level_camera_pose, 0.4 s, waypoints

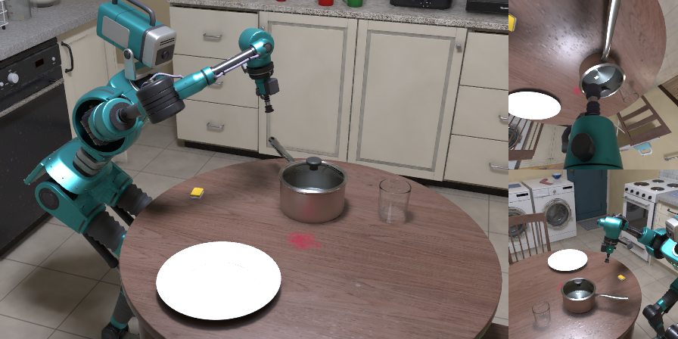R 40 619 1489, 21 98 -5, 76 -13 64, 40. Camera 858, 0 47 88, 100 0 0
R510655622521598495576487564040

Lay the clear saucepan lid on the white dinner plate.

R526675604532594487590474534040
